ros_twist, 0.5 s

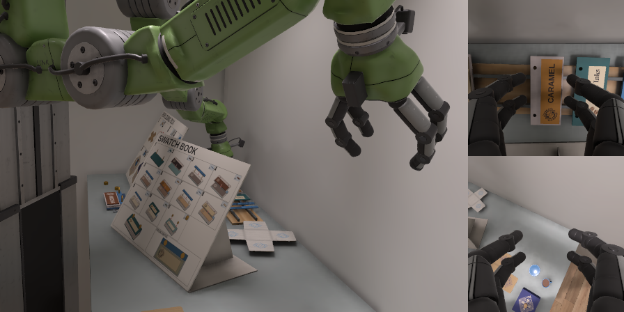R 553 -199 400, 33 52 -79, 84 -54 0, 63, tips 18 -40 147, 18 40 147, -18 40 147, -18 -40 147. L 177 741 54, 22 11 -97, 46 -89 0, 56, tips 18 36 147, 18 -36 147, -18 -36 147, -18 36 147. Base. Camera 454 -765 496, -16 96 -22, 98 18 6

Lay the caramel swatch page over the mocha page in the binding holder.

right_twist: {linear: {x: 0.000, y: 0.000, z: 0.000}, angular: {x: 0.00, y: 0.00, z: 0.00}}
right_gripper: {position: 0.064}
right_thumb: {thumb_x: 0.000, thumb_y: 0.000, thumb_z: 0.000}
right_index: {index_x: 0.000, index_y: 0.000, index_z: 0.000}
right_middle: {middle_x: 0.000, middle_y: 0.000, middle_z: 0.000}
right_ring: {ring_x: 0.000, ring_y: 0.000, ring_z: 0.000}
left_twist: {linear: {x: -0.001, y: 0.000, z: -0.029}, angular: {x: 0.00, y: 0.00, z: 0.00}}
left_gripper: {position: 0.057}
left_thumb: {thumb_x: 0.000, thumb_y: 0.000, thumb_z: 0.000}
left_index: {index_x: 0.000, index_y: 0.000, index_z: 0.000}
left_middle: {middle_x: 0.000, middle_y: 0.000, middle_z: 0.000}
left_ring: {ring_x: 0.000, ring_y: 0.000, ring_z: 0.000}
cmd_vel: {linear: {x: 0.000, y: 0.000}, angular: {z: 0.000}}
